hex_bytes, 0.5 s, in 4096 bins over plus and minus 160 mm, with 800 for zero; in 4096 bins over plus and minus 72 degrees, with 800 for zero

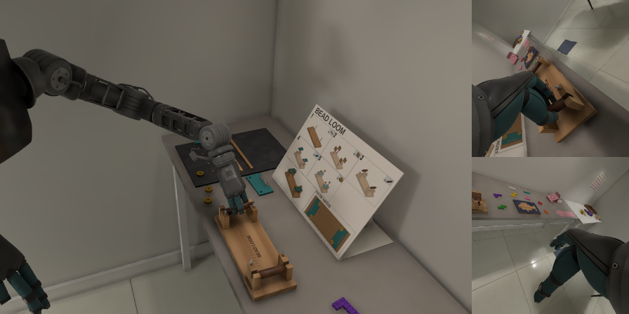R -366 568 433, 0 100 0, 85 0 -52, 96, tips 15 -12 123, 24 105 124, 6 106 125, -10 40 66. L 7 793 905, 26 96 6, -25 1 97, 17, tips 15 -28 124, 24 -60 126, 7 -61 125, -10 -41 61. Base. Camera 866, 0 56 83, 100 0 0

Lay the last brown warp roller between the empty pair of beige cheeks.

8008008008008008000008008008008008008008008008008008008007C67FA72E800800800F878008008008008008008008008008007F37D8800800800
